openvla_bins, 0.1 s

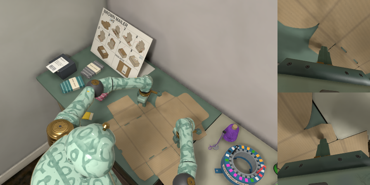R 224 292 1330, -1 62 78, 38 73 -57, 0. L 35 75 1497, -1 62 78, -43 70 -57, 0. Base. Camera 1258, 0 -62 -79

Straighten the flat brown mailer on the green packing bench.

128 130 130 128 128 128 0 128 130 130 128 128 128 0 128 128 128
